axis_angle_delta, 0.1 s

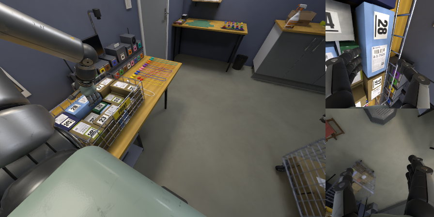R 438 -304 395, 0 0 -100, 48 88 0, 126, tips 0 -75 145, 23 74 147, 0 74 147, -23 74 147. L 335 653 169, -5 57 -82, -9 81 57, 85, tips 0 52 145, 23 -50 147, 0 -51 147, -23 -51 146. Base. Head 29 49. Camera 122 39 615, 58 32 -75, 48 -88 0

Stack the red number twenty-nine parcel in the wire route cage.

right position: 0.0 0.0 0.0; index: 0.0 0.0 0.0; middle: 0.0 0.0 0.0; ring: 0.0 0.0 0.0
left position: -0.2 -0.2 2.3; rotation: -0.10 0.11 0.99 0.5; gripper: 8.6; thumb: 0.0 0.1 0.0; index: 0.0 -0.1 0.0; middle: 0.0 -0.1 0.0; ring: 0.0 -0.1 0.0
base: 0.0 0.0 0.0
